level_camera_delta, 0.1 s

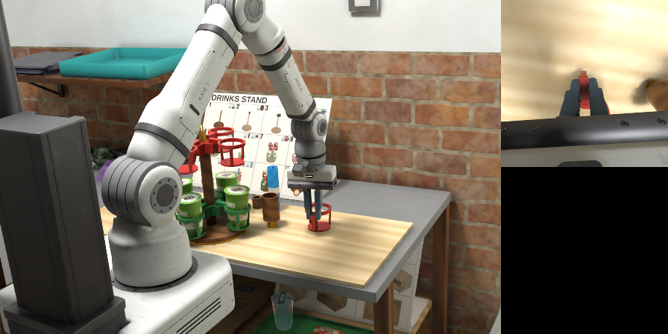R 104 645 1505, 0 100 0, -95 0 31, 11. Camera 714, -3 32 95, 100 8 0

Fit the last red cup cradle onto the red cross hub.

R499478501500500500497
